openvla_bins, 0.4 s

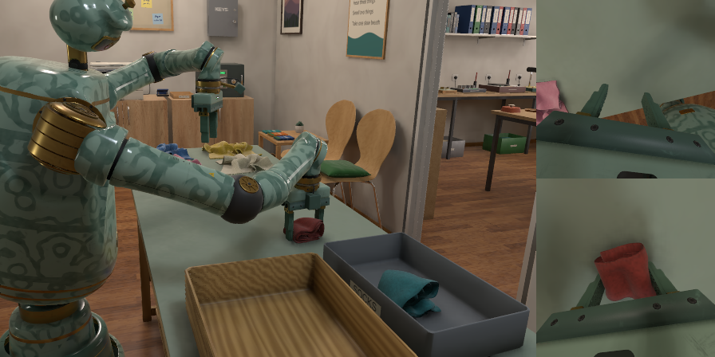R 88 134 1190, -3 95 30, 90 -10 42, 69. L -163 -118 1334, -2 96 28, -20 27 -94, 60. Base. Camera 469, 2 -96 -28

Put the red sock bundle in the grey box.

128 127 128 128 128 128 147 128 128 128 128 128 128 138 128 128 128
